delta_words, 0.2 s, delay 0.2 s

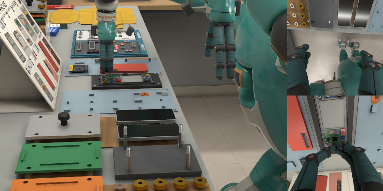R -109 482 1407, -1 100 0, 7 0 -100, 0, tips 0 -7 145, 12 7 146, -12 7 147. L 163 326 1000, 0 100 0, -11 0 99, 126, tips 0 75 145, 12 -74 147, -12 -74 147. Base. Camera 526, 0 38 93, 100 -1 0

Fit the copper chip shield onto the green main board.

R right 9 down 14 away 21 ccw 1 open 1t500505498i500497499m500494498 L right 0 B500500500
